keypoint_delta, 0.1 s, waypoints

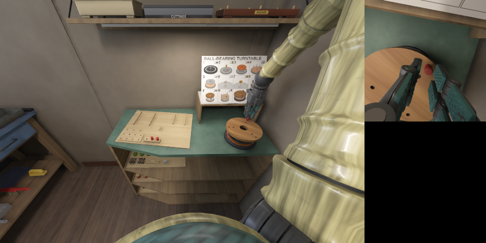R 427 465 655, 0 100 0, 99 0 -10, 23. Camera 614, 0 63 78, 100 0 0

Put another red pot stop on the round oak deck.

R474491496499499497499499503
